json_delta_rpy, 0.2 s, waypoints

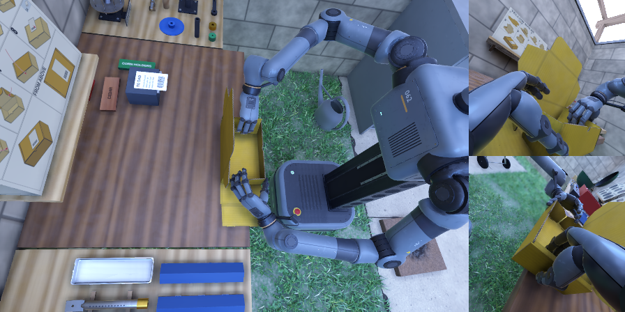R 550 -118 799, 10 4 -99, 3 100 5, 27, tips 17 25 124, 25 68 125, 6 69 125, -14 68 121. L 541 101 833, 2 -99 -13, -87 5 -49, 92, tips 18 17 120, 28 -91 125, 6 -91 125, -17 -99 120. Base. Camera 739 359 1636, -16 -38 -91, -99 3 16

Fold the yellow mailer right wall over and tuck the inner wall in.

{"right": {"position": {"x": 8.5, "y": 2.3, "z": -2.2}, "rotation": {"roll": -1.5, "pitch": 0.0, "yaw": 1.1}, "grip": 0.20, "thumb": {"thumb_x": 0.0, "thumb_y": 5.9, "thumb_z": -1.0}, "index": {"index_x": 0.0, "index_y": 1.1, "index_z": -0.1}, "middle": {"middle_x": 0.0, "middle_y": -4.4, "middle_z": -0.3}, "ring": {"ring_x": 0.0, "ring_y": -4.9, "ring_z": 0.0}}, "left": {"position": {"x": 0.0, "y": 1.1, "z": -10.0}, "rotation": {"roll": -0.2, "pitch": 2.7, "yaw": 0.2}, "grip": 0.94, "thumb": {"thumb_x": -1.2, "thumb_y": -1.1, "thumb_z": 0.3}, "index": {"index_x": -0.1, "index_y": -0.2, "index_z": 0.0}, "middle": {"middle_x": 0.0, "middle_y": -0.2, "middle_z": 0.0}, "ring": {"ring_x": 0.7, "ring_y": 13.1, "ring_z": 1.6}}}
